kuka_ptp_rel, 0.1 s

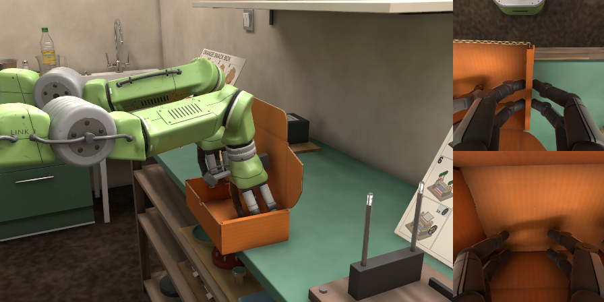R joints -15 2 68 24 27 -99 -43, 598 -70 22, 21 0 -98, 3 100 1, 62, tips 18 -39 146, 18 39 146, -18 39 146, -18 -39 146. L joints -14 0 71 28 37 -116 -39, 569 80 53, 10 -1 -100, 2 100 0, 5, tips 18 11 144, 18 -10 143, -18 -11 144, -18 11 144. Torso joints 748. Base. Camera 206 -845 470, 37 87 -32, 92 -39 -1

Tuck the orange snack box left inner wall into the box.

R: PTP_REL {A1 0.02, A2 0.10, A3 -0.08, A4 -0.06, A5 0.00, A6 0.03, A7 -0.03}
R: GRIP(47.5)
L: PTP_REL {A1 -1.13, A2 -7.43, A3 0.76, A4 7.94, A5 -5.70, A6 7.42, A7 -2.59}
L: GRIP(5.7)
L: SET_thumb({thumb_x 0.1, thumb_y 2.0, thumb_z 0.9})
L: SET_index({index_x 0.0, index_y -2.6, index_z 0.1})
L: SET_middle({middle_x 0.0, middle_y -1.7, middle_z 0.5})
L: SET_ring({ring_x 0.0, ring_y 1.0, ring_z 1.0})
